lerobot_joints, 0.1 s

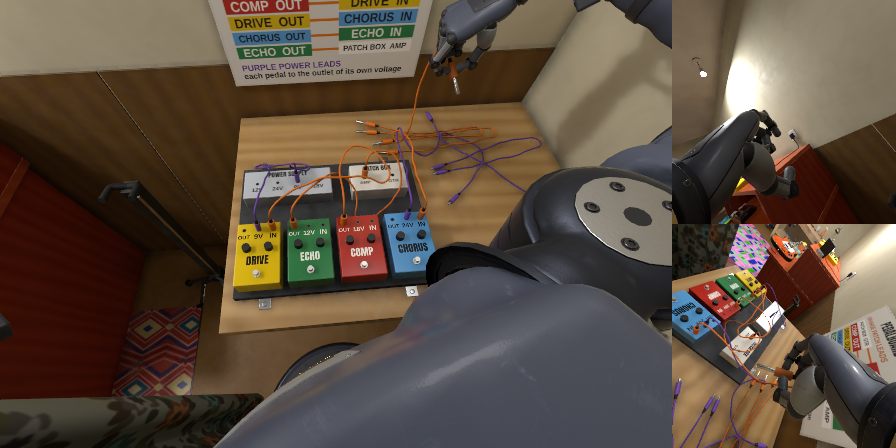R joints 83 97 -76 93 125 -80 -72, 401 -504 259, 9 -4 -100, 42 91 0, 2, tips 18 34 106, 19 57 107, 7 46 62, -10 43 56, -22 42 51. L joints -5 41 1 139 -10 -41 49, 522 285 296, 86 0 -51, -51 0 -86, 33, tips 16 -14 110, 15 -80 110, 6 -43 74, -10 -40 66, -21 -39 60. Torso joints 725. Base. Head -35 60. Camera 104 -38 599, 40 -28 -87, -58 -82 0
{"right_j1.pos": 83.3, "right_j2.pos": 97.2, "right_j3.pos": -75.6, "right_j4.pos": 92.6, "right_j5.pos": 124.5, "right_j6.pos": -80.1, "right_j7.pos": -72.3, "right_grip.pos": 2, "right_thumb_x.pos": 18.2, "right_thumb_y.pos": 34.1, "right_thumb_z.pos": 106.0, "right_index_x.pos": 19.4, "right_index_y.pos": 57.0, "right_index_z.pos": 107.4, "right_middle_x.pos": 6.8, "right_middle_y.pos": 45.5, "right_middle_z.pos": 62.0, "right_ring_x.pos": -9.9, "right_ring_y.pos": 43.4, "right_ring_z.pos": 55.7, "right_little_x.pos": -21.6, "right_little_y.pos": 41.5, "right_little_z.pos": 50.6, "left_j1.pos": -5.0, "left_j2.pos": 41.4, "left_j3.pos": 0.9, "left_j4.pos": 138.8, "left_j5.pos": -10.3, "left_j6.pos": -40.6, "left_j7.pos": 49.0, "left_grip.pos": 35, "left_thumb_x.pos": 15.7, "left_thumb_y.pos": -13.8, "left_thumb_z.pos": 109.6, "left_index_x.pos": 15.3, "left_index_y.pos": -80.5, "left_index_z.pos": 110.0, "left_middle_x.pos": 6.4, "left_middle_y.pos": -43.3, "left_middle_z.pos": 73.8, "left_ring_x.pos": -9.8, "left_ring_y.pos": -39.9, "left_ring_z.pos": 65.7, "left_little_x.pos": -21.5, "left_little_y.pos": -38.8, "left_little_z.pos": 59.6, "t1.pos": 724.6, "forward.pos": 0.0, "left.pos": 0.0, "turn_left.pos": 0.0, "pan.pos": -35.2, "tilt.pos": 60.5}

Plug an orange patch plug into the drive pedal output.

{"right_j1.pos": 83.3, "right_j2.pos": 97.3, "right_j3.pos": -75.5, "right_j4.pos": 93.2, "right_j5.pos": 124.4, "right_j6.pos": -79.5, "right_j7.pos": -72.0, "right_grip.pos": 0, "right_thumb_x.pos": 19.1, "right_thumb_y.pos": 44.0, "right_thumb_z.pos": 100.6, "right_index_x.pos": 20.4, "right_index_y.pos": 47.4, "right_index_z.pos": 102.0, "right_middle_x.pos": 6.8, "right_middle_y.pos": 45.5, "right_middle_z.pos": 63.0, "right_ring_x.pos": -10.0, "right_ring_y.pos": 43.6, "right_ring_z.pos": 55.4, "right_little_x.pos": -21.2, "right_little_y.pos": 41.5, "right_little_z.pos": 50.6, "left_j1.pos": -4.9, "left_j2.pos": 41.4, "left_j3.pos": 0.9, "left_j4.pos": 138.9, "left_j5.pos": -10.4, "left_j6.pos": -40.6, "left_j7.pos": 48.9, "left_grip.pos": 34, "left_thumb_x.pos": 15.7, "left_thumb_y.pos": -13.8, "left_thumb_z.pos": 109.7, "left_index_x.pos": 15.2, "left_index_y.pos": -80.6, "left_index_z.pos": 110.0, "left_middle_x.pos": 6.4, "left_middle_y.pos": -43.3, "left_middle_z.pos": 74.0, "left_ring_x.pos": -9.8, "left_ring_y.pos": -40.0, "left_ring_z.pos": 65.0, "left_little_x.pos": -21.4, "left_little_y.pos": -38.7, "left_little_z.pos": 59.8, "t1.pos": 724.6, "forward.pos": 0.0, "left.pos": 0.0, "turn_left.pos": 0.0, "pan.pos": -35.2, "tilt.pos": 60.5}
